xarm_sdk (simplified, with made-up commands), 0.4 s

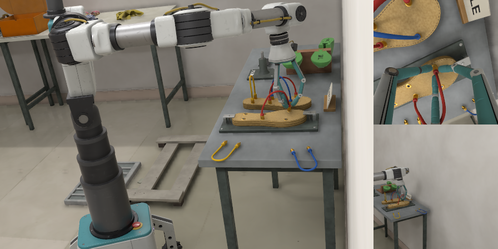R 686 -217 861, 3 -14 -99, 19 -97 14, 15, tips 0 -15 199, 11 7 198, -12 6 199. Base. Camera 232 -1623 1511, 7 91 -42, 98 -15 -16
arm.set_servo_cartesian([686.4, -217.3, 861.2, 171.9, -0.1, 11.0])
arm.set_gripper_position(72)
arm.move_thumb(0.0, -14.8, 199.3)
arm.move_index(10.8, 6.9, 198.1)
arm.move_middle(-12.3, 6.0, 198.8)
base.move(0.0, 0.0, 0.0)

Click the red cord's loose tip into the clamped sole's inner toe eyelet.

arm.set_servo_cartesian([684.9, -218.5, 860.6, 171.9, 0.0, 11.0])
arm.set_gripper_position(46)
arm.move_thumb(0.0, -8.4, 199.3)
arm.move_index(14.3, 8.0, 199.4)
arm.move_middle(-7.5, 4.5, 199.2)
base.move(-0.1, -0.1, 0.0)
